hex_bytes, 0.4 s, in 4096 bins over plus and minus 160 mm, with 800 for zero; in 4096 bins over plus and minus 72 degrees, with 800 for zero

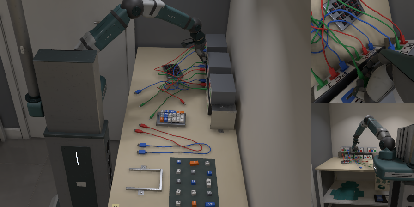R 269 1051 1742, 43 79 -44, 1 49 87, 4, tips 19 33 106, 18 61 108, 7 45 63. Base. Camera 1184, 0 60 80, 100 0 0

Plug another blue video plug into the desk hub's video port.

8107E97C9800800800DDD7F87EE7FF7F78147F48007F8863800800800
